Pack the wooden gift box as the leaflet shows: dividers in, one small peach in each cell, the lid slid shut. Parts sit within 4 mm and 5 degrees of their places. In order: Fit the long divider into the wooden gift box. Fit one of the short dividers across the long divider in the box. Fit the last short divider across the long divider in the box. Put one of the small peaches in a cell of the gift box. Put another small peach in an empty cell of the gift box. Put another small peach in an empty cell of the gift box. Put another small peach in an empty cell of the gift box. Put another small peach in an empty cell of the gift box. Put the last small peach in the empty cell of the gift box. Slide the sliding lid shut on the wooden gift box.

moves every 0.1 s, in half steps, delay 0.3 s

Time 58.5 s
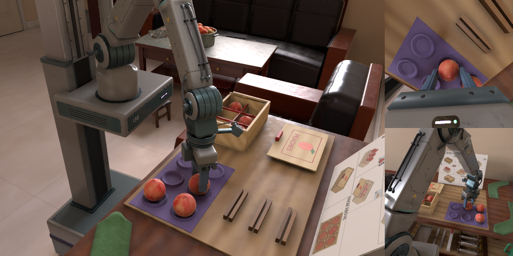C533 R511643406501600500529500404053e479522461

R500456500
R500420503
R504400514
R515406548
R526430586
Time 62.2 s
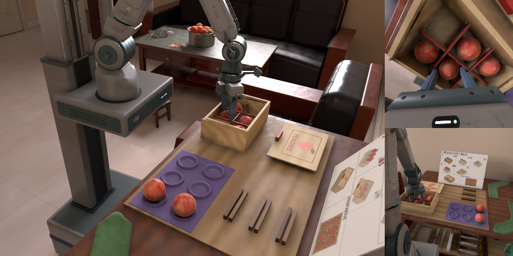C533 R536640490500600499528499404056e486510502

hold
R500480500
R500458500
R498430499
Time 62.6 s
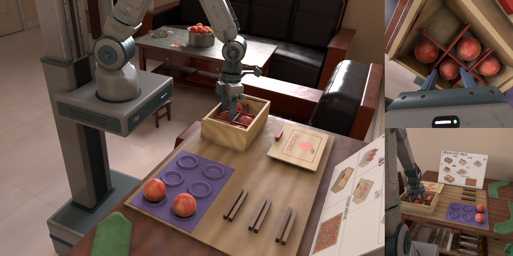C533 R536640490500600499528499404056e486510502

R493416489500500500503
R473434454500500503500
R449466417499500504500
R437494391499500507500
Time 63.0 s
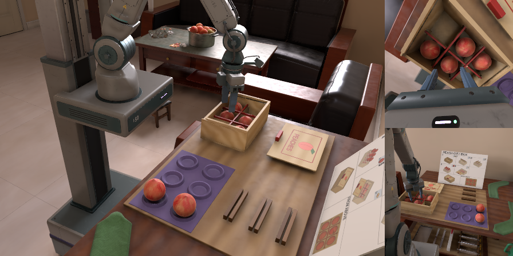C533 R536629490500600499528499404057e479507503

R433506383498500509504
R430512381496500507500
R430512381498500506503
R430512381498500506500
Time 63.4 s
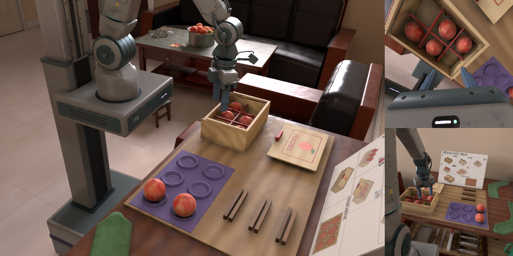C533 R525623472497600499529500404063e470503501

R430512381496500507500
R430512381496500507500
R428512382496500507505
R430512381496500507500
